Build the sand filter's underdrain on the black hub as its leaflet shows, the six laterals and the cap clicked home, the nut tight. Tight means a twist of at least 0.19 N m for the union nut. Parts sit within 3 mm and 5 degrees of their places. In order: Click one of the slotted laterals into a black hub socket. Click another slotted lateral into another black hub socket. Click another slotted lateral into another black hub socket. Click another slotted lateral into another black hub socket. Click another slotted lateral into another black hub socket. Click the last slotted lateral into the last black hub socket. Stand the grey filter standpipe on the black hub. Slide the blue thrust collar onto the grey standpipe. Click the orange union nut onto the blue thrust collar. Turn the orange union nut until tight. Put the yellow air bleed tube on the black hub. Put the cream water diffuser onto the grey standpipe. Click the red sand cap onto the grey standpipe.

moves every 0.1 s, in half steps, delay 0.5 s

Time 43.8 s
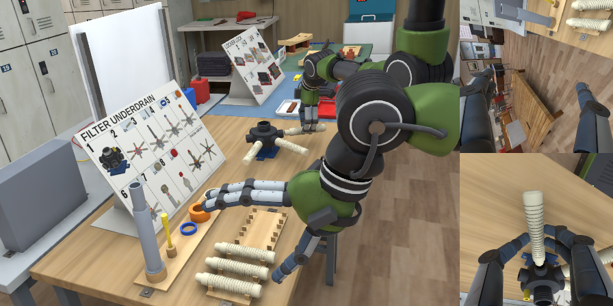C527 R551633543490599498514500401018t500483645i512518647m488518646e592564447 L499588356419556518555583488126t500575645i512426647m488426647e619548331

R490500499
hold
hold
Rt500521491
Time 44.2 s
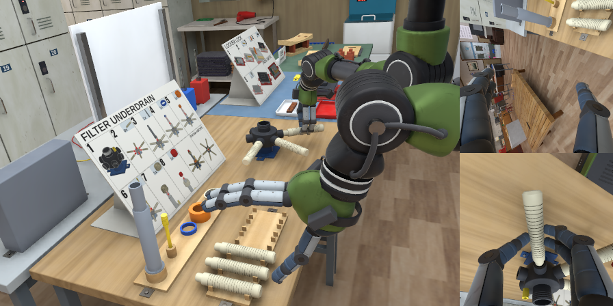C527 R549633542490600499514500401018t500483645i512518646m488518646e592564447 L499588356419556518555583488126t500575645i512426647m488426647e619548331

hold
hold
R495498499
R489498497
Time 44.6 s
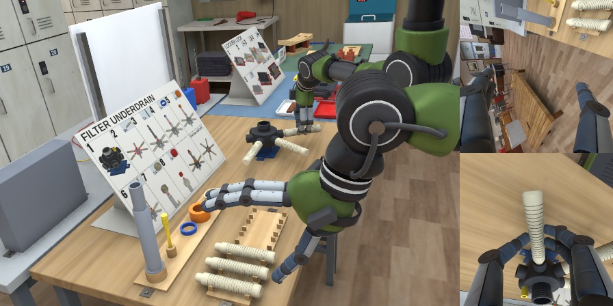C527 R547633542490600499514500401018t500483645i512518646m488518646e591564448 L499588356419556518555583488126t500575645i512426647m488426647e619548331

R482498497
R479498496
R479498496
R475498496
hold
R480498498t500523489i500481492m500483493
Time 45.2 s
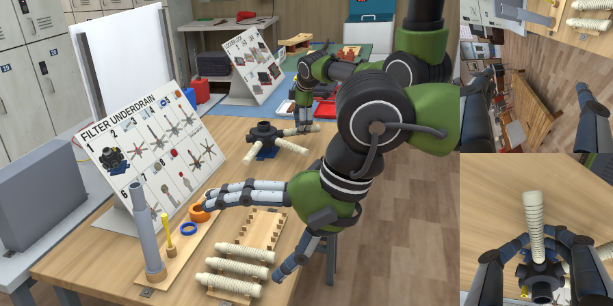C527 R546633542490600499514500401018t500482645i512518646m488518646e591564448 L499588356419556518555583488126t500575645i512426647m488426647e619548331

R490500499
R500500500
R505498501
R510498501
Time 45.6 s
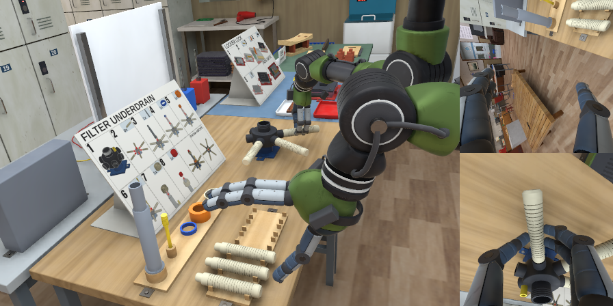C527 R545633542491600499514500401018t500482645i512518646m488517646e591564449 L500587356419556518554583487126t500575645i512426647m488426647e619548331

hold
R507500501500500500500
hold
hold
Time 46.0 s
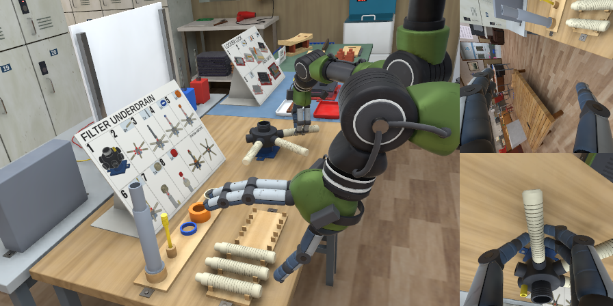C527 R545633542491600499514500401018t500483644i512518646m488518646e591564449 L500587356419556518554583488126t500575645i512426647m488426647e619548331

R502500499t500518493i500485495m500487496
R497500499t500506498i500495499m500495499
Rt500499500i500501500m500501500
Rt500498500i500502500m500502500
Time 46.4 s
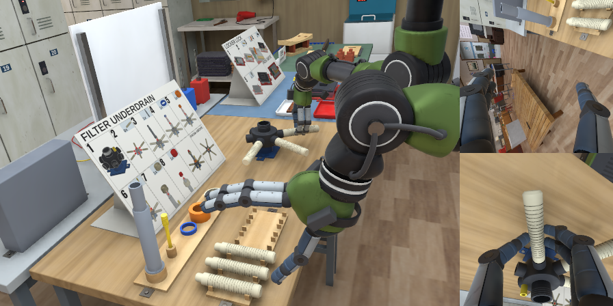C527 R545633542490600499514500401018t500483644i512518646m488518646e591564448 L499588356419556518555583488126t500575645i512426647m488426647e619548331

R500500500t500497500i500503500m500503500
Rt500497500i500503500m500503500
Rt500497500
Rt500497500
Ri500501500m500501500
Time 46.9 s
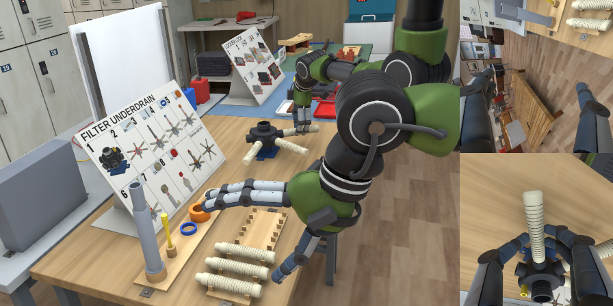C527 R545632542490600499514500401021t500481645i512520647m488519646e591564449 L499588356419556518555583488126t500575645i512426647m488426647e619548331

Rm500501500
Rt500499501m500501500
R501490497
R501480497
R500462491497504502500t500499500
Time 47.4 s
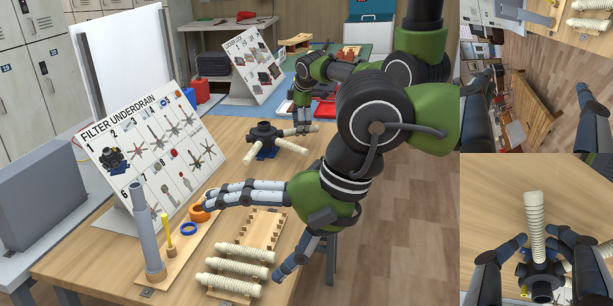C527 R545633542490600499514500401029t500476645i512523647m488523647e591564449 L499588356419556518555583488126t500575645i512426647m488426647e619548331

R494448478493508504500
R482446444484520509500
R467456406477530513500
R452472368470536517500
R444484345468536516500
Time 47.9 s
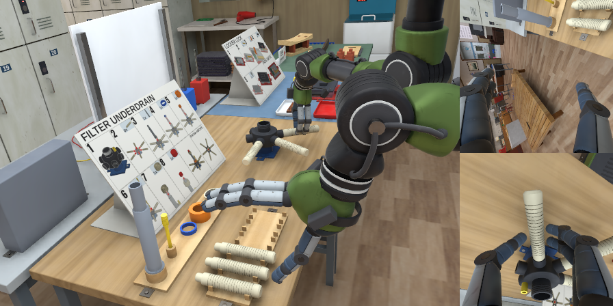C527 R545631542490600499514500401031t500476646i512523647m488524647e591564448 L499588356419556518555583488126t500575645i512426647m488426647e619548331

R439494332467532512500
R436500327469524506500
R435506325473516501500
R434508324477510499500
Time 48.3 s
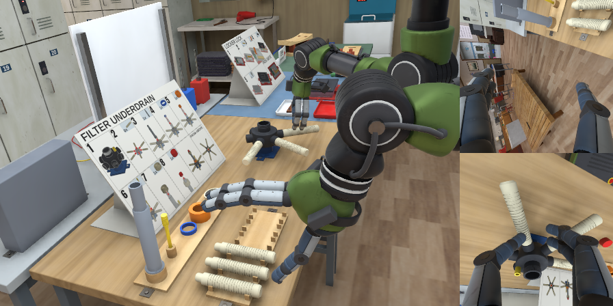C527 R542623532485599492503492400032t500475646i512523647m488524647e593564445 L499588356419556518555583488126t500575645i512426647m488426647e619548331

R434510324479504496500
R432510325483500494500
R432512325487498494500
R432516325492498493500
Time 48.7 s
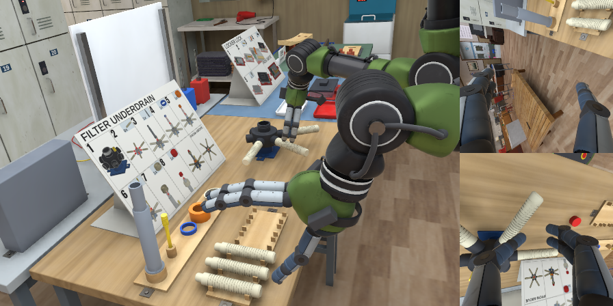C527 R532622506477595479488476404032t500475646i512523647m488524647e601563438 L499588356419556518555583488126t500575645i512426647m488426647e619548331

R433518322495498491500
R433520322500500491500
R432520320504506491500
R433522322509512492500
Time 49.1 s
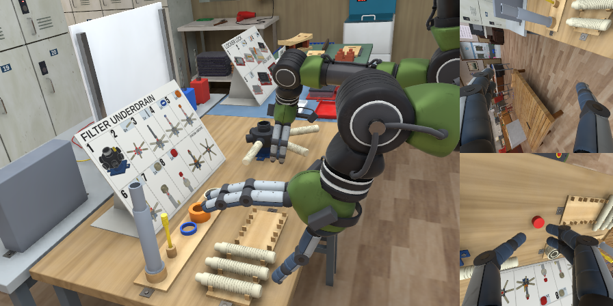C527 R521623478478593471484467407032t500475646i512523647m488524647e608562440 L499588356419556518555583488126t500575645i512426647m488426647e619548331

R435524325517518493500
R440524334523524492500
R452520364522524494500
R466514400519520496500
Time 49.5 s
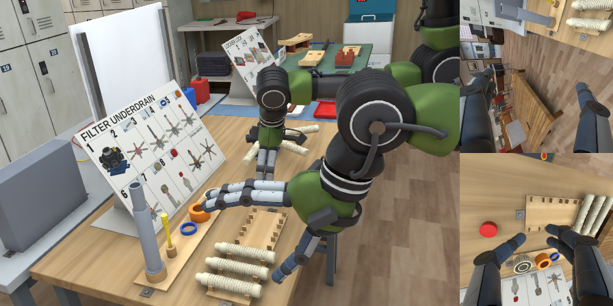C527 R510626450483594470483467407032t500475646i512523647m488524647e604563448 L499588356419556518555583488126t500575645i512426647m488426647e619548331

R481508439512514498500
hold
R498500488
hold
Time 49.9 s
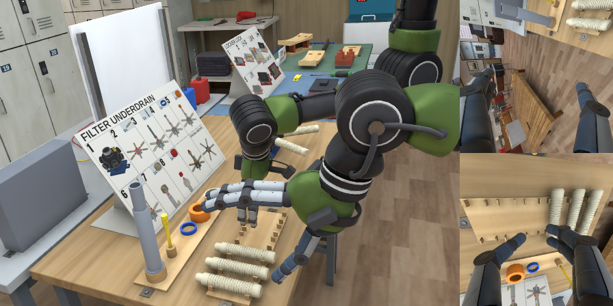C527 R500630423484597481471477407032t500475646i512523647m488524647e587564448 L499588356419556518555583488126t500575645i512426647m488426647e619548331

hold
hold
hold
R500506500
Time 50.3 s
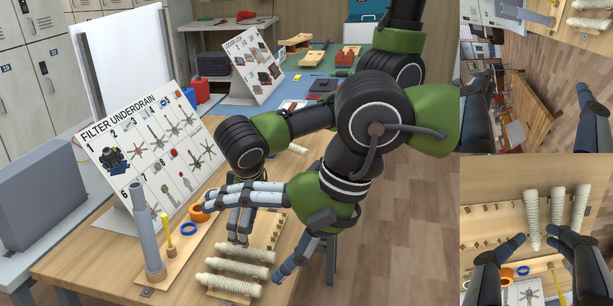C527 R496632413484598490464484408032t500475646i512523647m488524647e575563441 L499588356419556518555583488126t500575645i512426647m488426647e619548331

R500514500
R501526502500502500500
R501534502
R500540500
R500540500500502500500
R500532500
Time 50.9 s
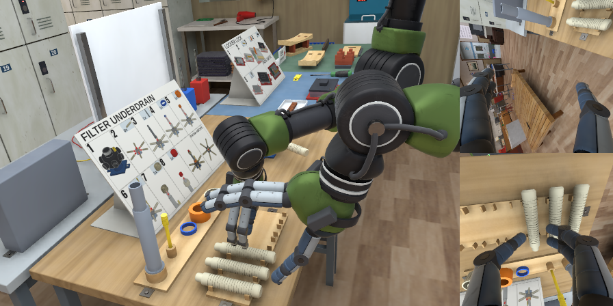C527 R496632413484598489464484408032t500475646i512523647m488524647e575563441 L499588356419556518555583488126t500575645i512426647m488426647e619548331

R501524502
hold
hold
hold
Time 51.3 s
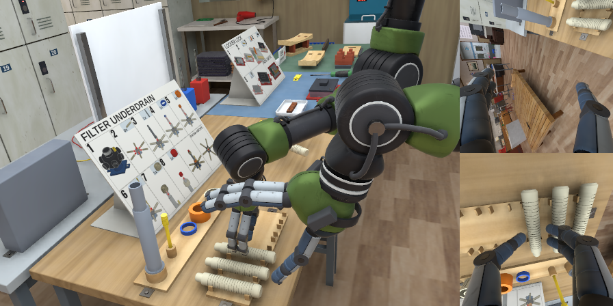C527 R496637413485598490463484408032t500475646i512523647m488524647e574562440 L499588356419556518555583488126t500575645i512426647m488426647e619548331

hold
hold
hold
R503500501
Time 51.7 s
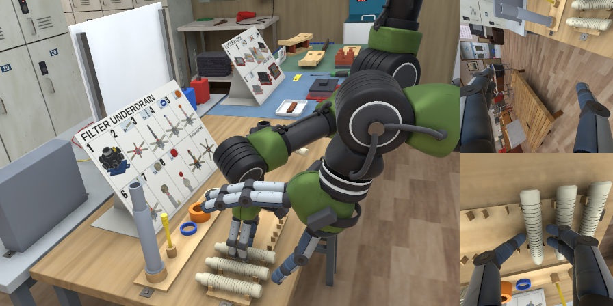C527 R496642413485598490462484409032t500475646i512523647m488524647e572562440 L499588356419556518555583488126t500575645i512426647m488426647e619548331

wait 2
Rt500505500i500494500m500495500
hold
Rt500505500i500494500m500495500
Rt500505500i500494500m500495500
Rt500500499i500499500m500495500
Rt500504498i500496498m500497499
Rt500514495i500489496m500491497
Rt500523491i500483493m500485494
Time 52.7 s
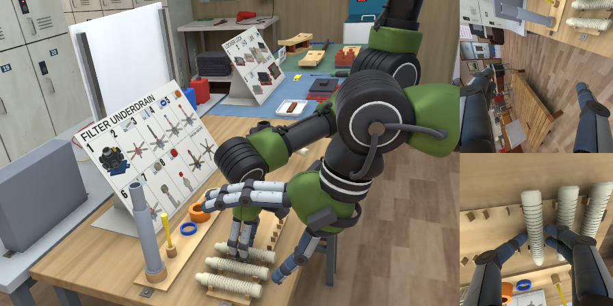C527 R496642413485598490462485409025t500478645i512520647m488521647e572562440 L499588356419556518555583488126t500575645i512426647m488426647e619548331

R501496502t500524489i500481492m500482492
R501488502i500480492
R502476503498502501500
R505462509499508503500t500522490
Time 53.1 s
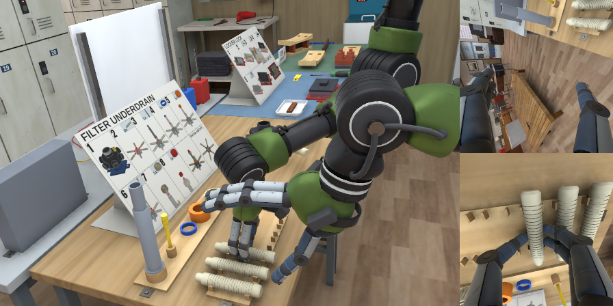C527 R496642413485598490462484409022t500479645i512518647m488518647e572562440 L499588356419556518555583488126t500575645i512426647m488426647e619548331

R508458526495522507500m500481492
R513462548492544514500
R520472571489564520500
R525478592486580524500
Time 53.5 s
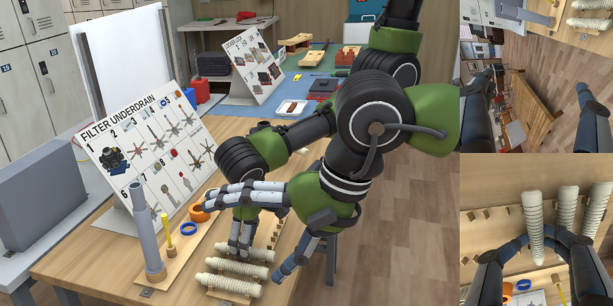C527 R496641413484598490462484409018t500482644i512517647m488517646e573562440 L499588356419556518555583488126t500575645i512426647m488426647e619548331

R528478606485590527500
R532478613485594527500
R531474616487596526500
R531470618487596526500
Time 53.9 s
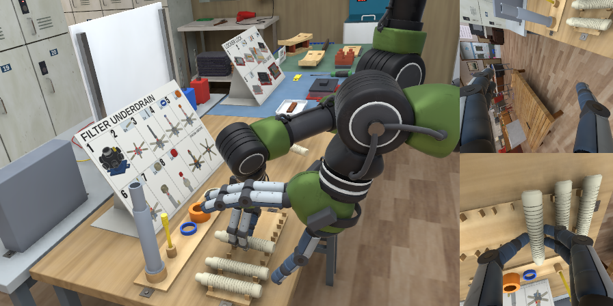C527 R496636416480597489454481413018t500482644i512517647m488517646e577563443 L499588356419556518555583488126t500575645i512426647m488426647e619548331

R532466620489596525500
R533462622489596525500
R530458621490596527500
R530454621490596527500
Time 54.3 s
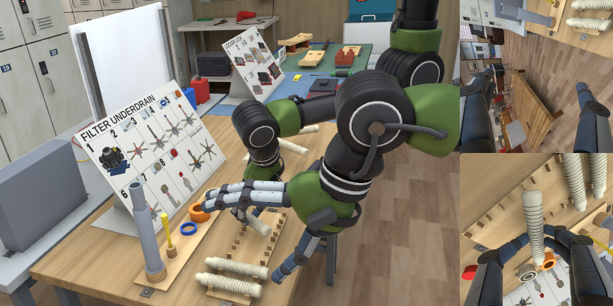C527 R500632432463593495424467445018t500482644i512517647m488517646e589564449 L499588356419556518555583488126t500575645i512426647m488426647e619548331

R530450621488596528500
R530448621488596528500
R527446620489596529500
R527444620489596529500
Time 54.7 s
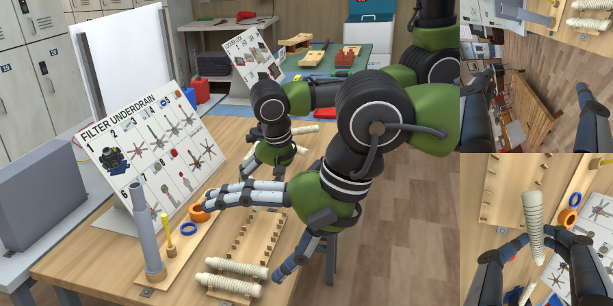C527 R504627452452587512412453492018t500482644i512517647m488517646e601564450 L499588356419556518555583488126t500575645i512426647m488426647e619548331

R527442620490594531500
R527442620488594532500
R528442622489594534500
R527442625488594535500
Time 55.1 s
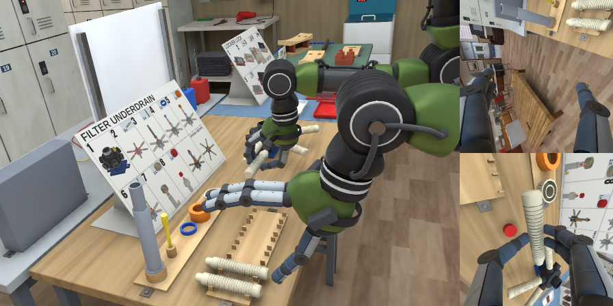C527 R509619472451581532429442540018t500482644i512517647m488517646e608563446 L499588356419556518555583488126t500575645i512426647m488426647e619548331

R526444626486594536500
R527450628484592537500
R527456628484592537500
R528464629482592538500
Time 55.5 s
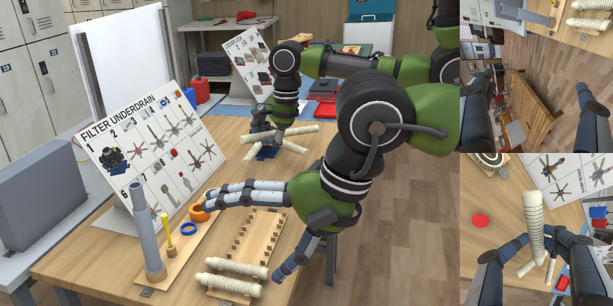C527 R513610492460577551470437571018t500482644i512517647m488517646e609562441 L499588356419556518555583488126t500575645i512426647m488426647e619548331

R528476629478590538500t500521491i500479491
R528490629473590538500
R527506628470588536500
R526524623465586536500
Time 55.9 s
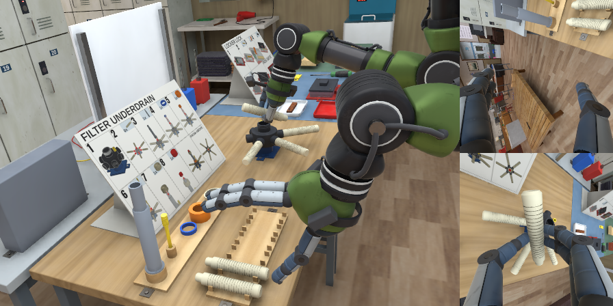C527 R518601512476575561522443579018t500482644i512517647m488517646e603563440 L499588356419556518555583488126t500575645i512426647m488426647e619548331

R525540617462584533500
R525556612457582534500
R523570604453580531500
R523582597448580530500
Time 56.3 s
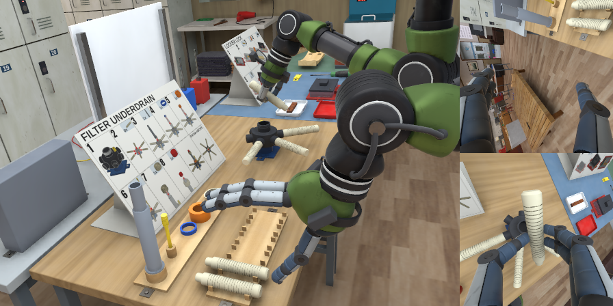C527 R522597533491579560569461561018t500482644i512517647m488517646e594564446 L499588356419556518555583488126t500575645i512426647m488426647e619548331

R520592588445576525500
R518602580440572520500
R514602561443562514500
R508594539450548510500
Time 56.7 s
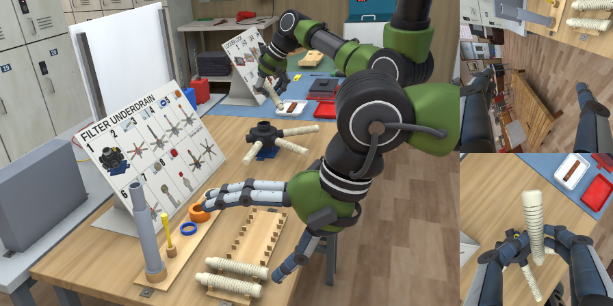C527 R526603552500590544595486527018t500482644i512517647m488517646e586564458 L499588356419556518555583488126t500575645i512426647m488426647e619548331

R503574514465532504500
R499548498480518502500
R497526490
hold
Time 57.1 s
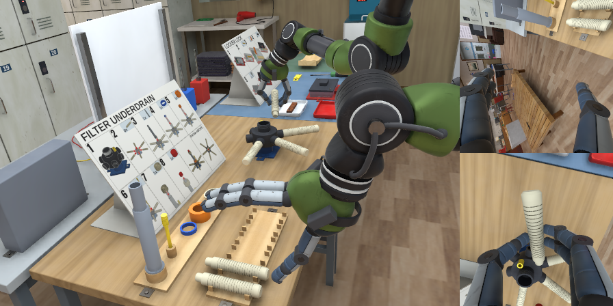C527 R530618566499599514599503486018t500482644i512517647m488517646e580560476 L499588356419556518555583488126t500575645i512426647m488426647e619548331

hold
R502500496500500500500
Rm500480491
hold
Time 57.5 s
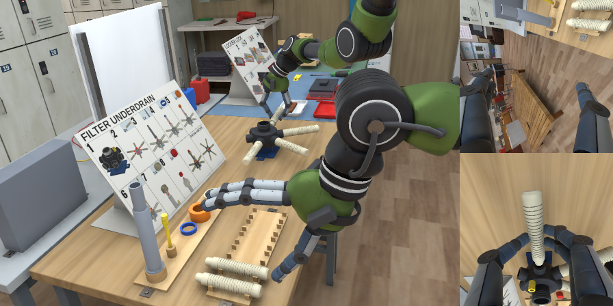C527 R530631571496600491593500464018t500482644i512517647m488517646e577554490 L499588357419556518555583487126t500575645i512426647m488426647e619548331

R501498497
hold
hold
hold
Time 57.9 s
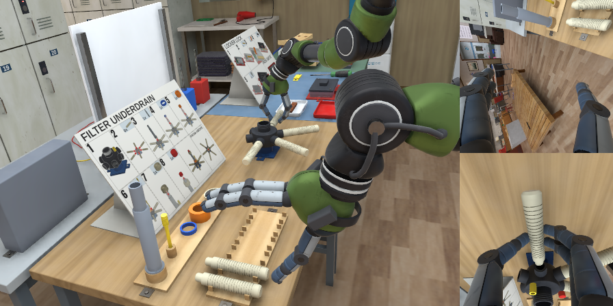C527 R530633570496599491593500462018t500482644i512517647m488517646e576554490 L499588356419556518555583488126t500575645i512426647m488426647e619548331

hold
R500496496
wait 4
R500496496
R500496493498500501500
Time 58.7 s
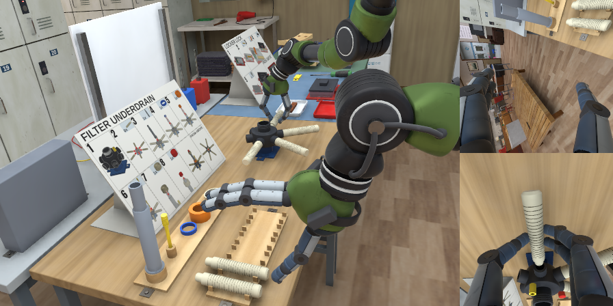C527 R530633570496599490593500462018t500482644i512517647m488517646e576554490 L499588356419556518555583488126t500575645i512426647m488426647e619548331

R498496488
R497496483498500501500
R496496481
R495496482
R496498484t500520492
R495498487
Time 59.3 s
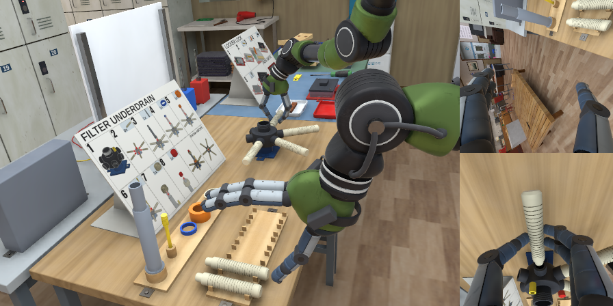C527 R530633569496599490593500462018t500482644i512517647m488517646e576554490 L499588356419556518555583488126t500575645i512426647m488426647e619548331

hold
hold
R501498497
hold
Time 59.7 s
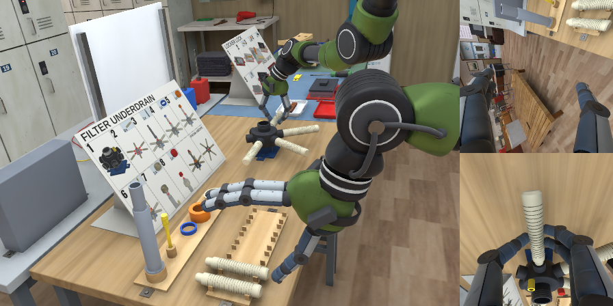C527 R529632567496599489593500462018t500482644i512517647m488517646e577555488 L499588356419556518555583488126t500575645i512426647m488426647e619548331

hold
R500498493
R498498488
R494498481
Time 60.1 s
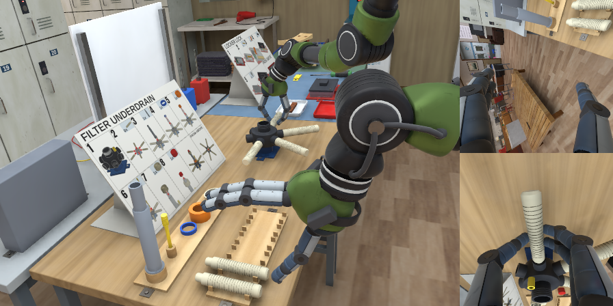C527 R528633566496599489593500463018t500482645i512517647m488517646e577555487 L499588356419556518555583488126t500575645i512426647m488426647e619548331

R492496477
R491496475
R491498473
hold
Rt500523489i500481492m500483493
R497498486
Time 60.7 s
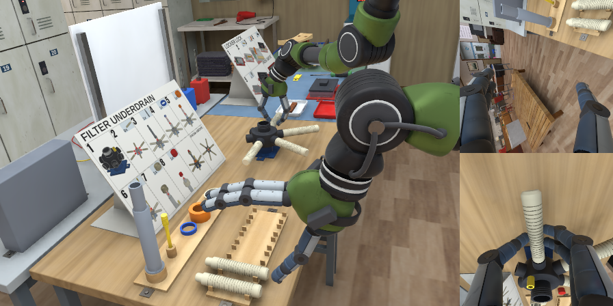C527 R528632564496599490593500462018t500482645i512517646m488517646e577556485 L499588356419556518555583488126t500575645i512426647m488426647e619548331

R501498495
R504498502
R506498506
R503498505 L501500497
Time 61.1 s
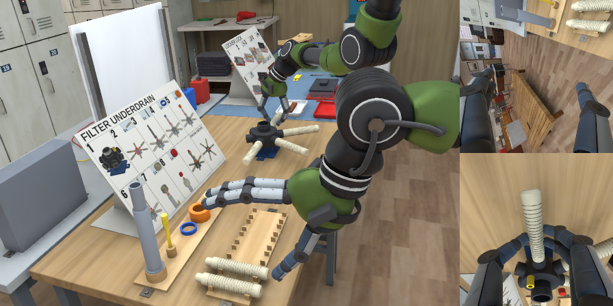C527 R528632564496599491593500462018t500481645i512517646m488517646e577557483 L499588357419556518554583487126t500575645i512426647m488426647e619548331

hold
hold
hold
hold
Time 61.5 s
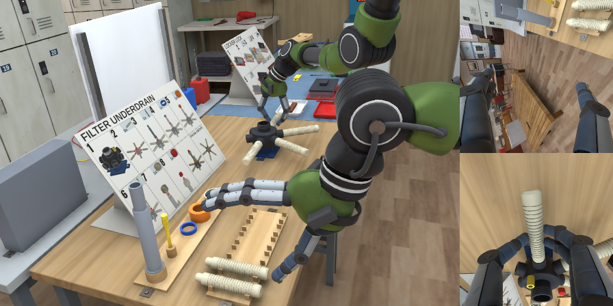C527 R528633564496599490593500462018t500482644i512517646m488517646e577557484 L499588356419556518555583488126t500575645i512426647m488426647e619548331

hold
R501496497t500512496i500490497m500491497
R500496496t500501500i500499500m500499500
R500496496t500498500i500501500m500501500
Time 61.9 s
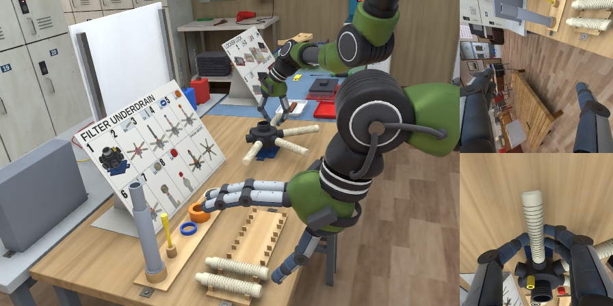C527 R528633564496599489593500463018t500482644i512517647m488517646e577556486 L499588356419556518555583488126t500575645i512426647m488426647e619548330

Rt500497500i500502500m500503500
Rt500497499i500503499m500503499
Rm500503500
Rt500499500i500502500
Rt500499500i500503500m500502500
Rt500498501m500502500
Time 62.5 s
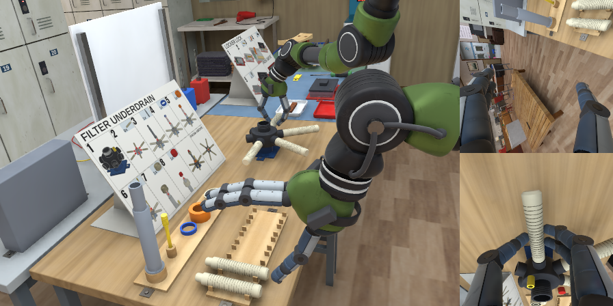C527 R528633564496599489593500462022t500480645i512519647m488519647e577556485 L499588356419556518555583488126t500575645i512426647m488426647e619548331

R501498497
hold
R501490497
R502480499
R501460497503496501500t500499500
R499442494506492499500
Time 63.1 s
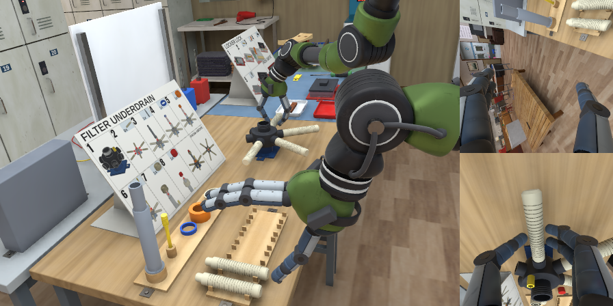C527 R528632564496599489593500462030t500476645i512523647m488523646e577556485 L499588356419556518555583488126t500575645i512426647m488426647e619548331

R493432479518476495500
R483430462530460492500
R476440442541444488500
R472450426548432484500
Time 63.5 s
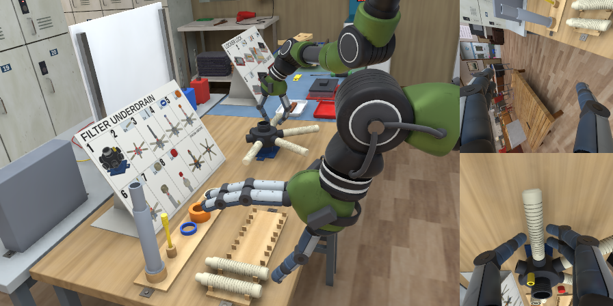C527 R528631564496599489593500463031t500476645i512524647m488524646e577556485 L499588356419556518555583488126t500575645i512426647m488426647e619548331

R470460416549424481500
R469468409547418478500
R468474403544416477500
R466480400542414476500
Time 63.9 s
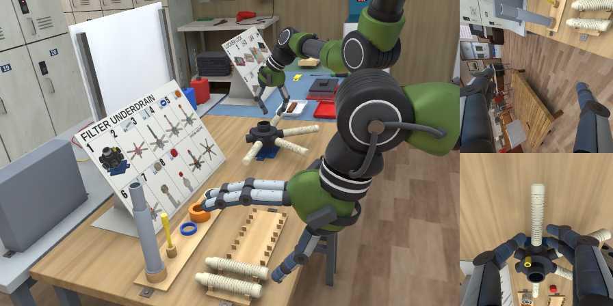C527 R526621561499600500597501476032t500475645i512524647m488524646e578558479 L499588356419556518555583488126t500575645i512426647m488426647e619548331

R466486393538414478500
R466492388535412477500
R469500384533410477500
R468504383531410478500
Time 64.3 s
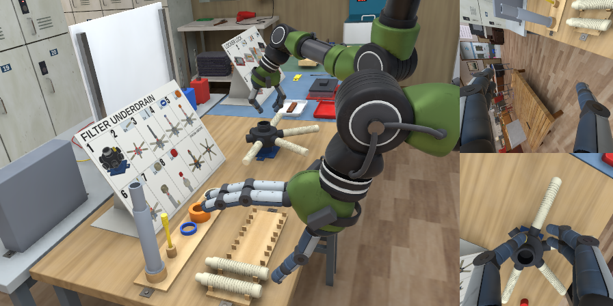C527 R521615549504596528598491517032t500475645i512524647m488524646e582563465 L499588356419556518555583488126t500575645i512426647m488426647e619548330

R469510382527408478500
R468512380525408479500
R470518379522408478500
R472520378522408478500
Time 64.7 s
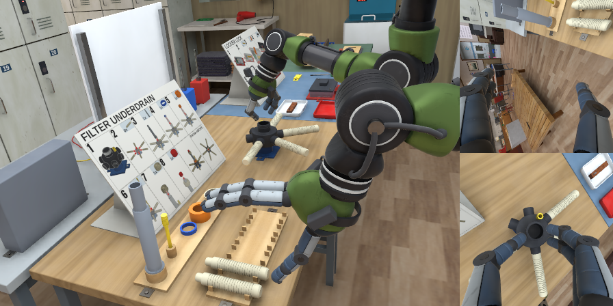C527 R516612532497587549577471556032t500475645i512524647m488524646e588564453 L499588356419556518555583488126t500575645i512426647m488426647e619548330

R473522380520406479500
R475524379519406480500
R475526379517406481500
R475526376517406481500
